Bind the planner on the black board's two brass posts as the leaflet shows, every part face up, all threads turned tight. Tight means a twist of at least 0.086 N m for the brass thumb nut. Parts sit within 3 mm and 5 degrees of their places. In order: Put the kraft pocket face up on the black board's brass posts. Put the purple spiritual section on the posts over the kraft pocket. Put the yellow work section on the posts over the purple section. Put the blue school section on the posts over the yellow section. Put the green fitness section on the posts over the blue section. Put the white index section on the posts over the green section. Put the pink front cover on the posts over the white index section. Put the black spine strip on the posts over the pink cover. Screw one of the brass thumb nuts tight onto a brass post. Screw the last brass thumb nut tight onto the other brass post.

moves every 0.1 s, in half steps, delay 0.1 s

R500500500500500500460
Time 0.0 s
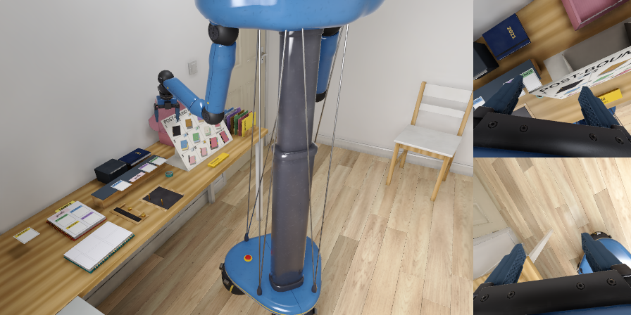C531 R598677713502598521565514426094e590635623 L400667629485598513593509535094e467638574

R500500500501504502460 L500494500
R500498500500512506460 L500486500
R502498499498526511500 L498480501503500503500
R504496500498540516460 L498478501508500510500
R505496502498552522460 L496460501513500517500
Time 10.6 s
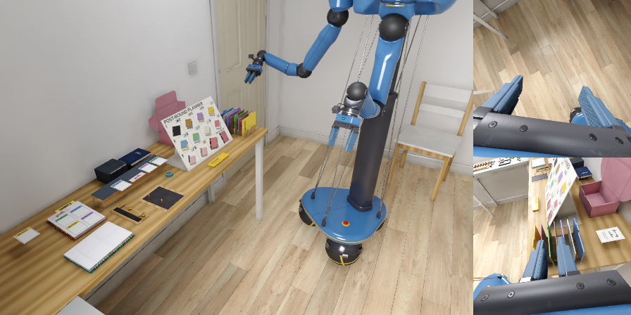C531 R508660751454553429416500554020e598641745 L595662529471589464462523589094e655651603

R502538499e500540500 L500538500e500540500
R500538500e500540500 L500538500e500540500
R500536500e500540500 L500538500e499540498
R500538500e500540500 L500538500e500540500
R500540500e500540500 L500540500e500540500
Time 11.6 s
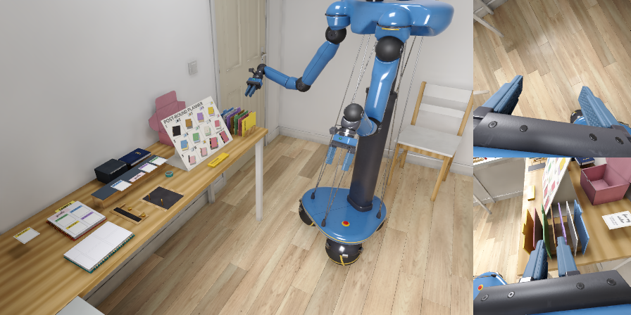C531 R508682750454553429416500554020e598664745 L595685529470589464462523589094e655673603

R500540500e500540500 L502540499e500540500
R500540500e500540500 L500540500e500540500
R500538500e500540500 L500538500e500540500
R500534500e500540500 L500534500e499540498
R502526499e498538501 L500526500e495538493
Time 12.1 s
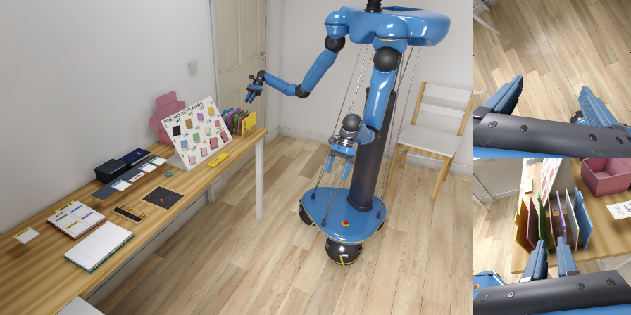C531 R508694750454553429416500554020e598675745 L595696529470589464462523589094e655685603

R502514499e498524501 L500514500e496524495
R501504502 L500504500
hold
hold
hold
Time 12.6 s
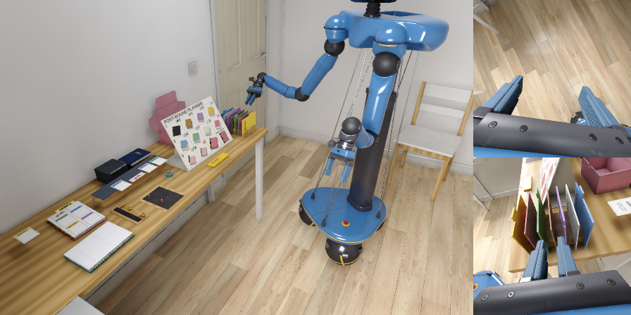C531 R508696751454553429416500554020e597680745 L595699529470589464462523589094e655690603

R497512493
R492522486500502500500
R488526479
R484528474500502500500
R486522480
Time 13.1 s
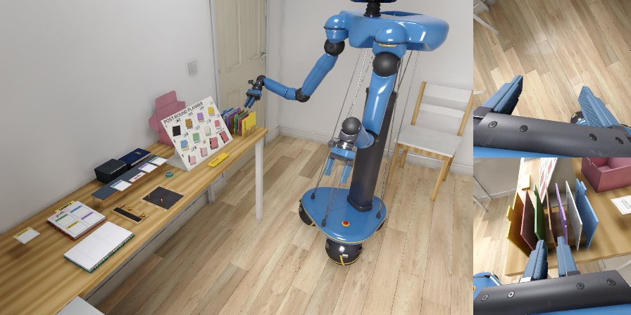C531 R506701747454553429416500555020e598681743 L595699529470589464462523589094e655690603

R490514485
R489514483
R487518477
R484518474
R484518476
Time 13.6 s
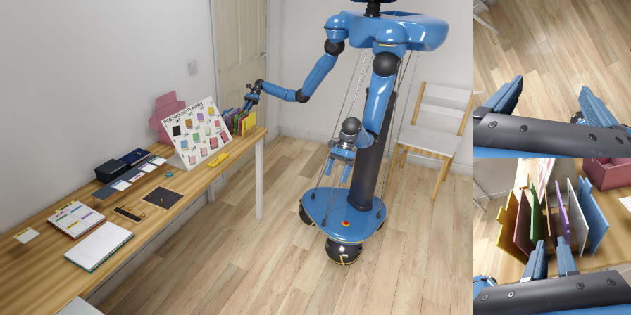C531 R502706741453553429417500555020e597681741 L595699529470589464462523589094e655690603

R489512483
R494508490
hold
R500500500
R500498500500500500480
hold
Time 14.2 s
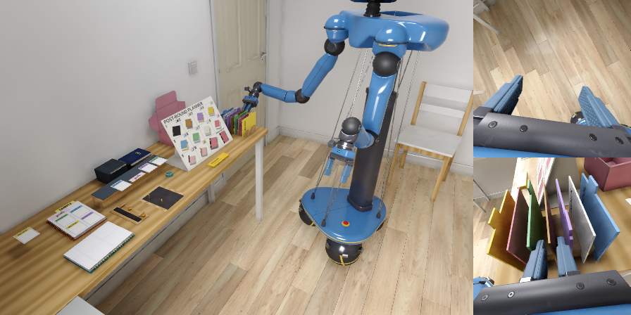C531 R500708738453553429417500555020e597681739 L595699529470589464462523589094e655690603

hold
R500500500
hold
hold
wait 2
R500488500
